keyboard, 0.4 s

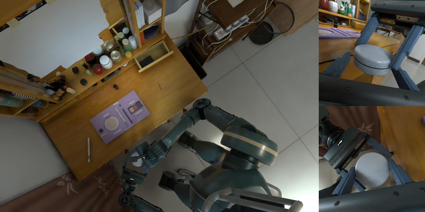R -95 1072 -146, -46 84 -30, -54 0 84, 73. L -94 1102 -144, 30 2 95, 95 -1 -30, 94. Base. Camera 1097, 1 99 10, 100 -1 0

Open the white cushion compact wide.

R> x10 L> r1 x42
